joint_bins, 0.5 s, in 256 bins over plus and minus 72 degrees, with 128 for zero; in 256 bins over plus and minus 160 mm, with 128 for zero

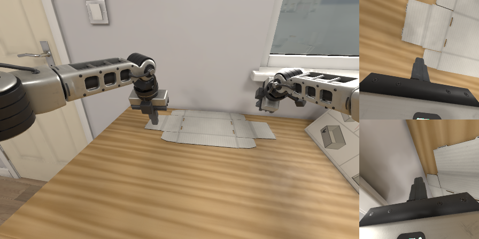R joints 99 22 -117 35 -80 37 -59, 771 -296 867, 74 -3 -67, -65 22 -73, 0. L joints 100 15 -100 52 -86 73 -147, 647 108 852, 32 -6 -95, -10 -99 3, 0. Torso joints 243. Base. Camera 131 3 1143, 87 3 -48, 4 -100 0

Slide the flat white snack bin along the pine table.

117 117 132 109 130 123 110 0 124 124 128 121 129 127 124 0 128 128 128 128
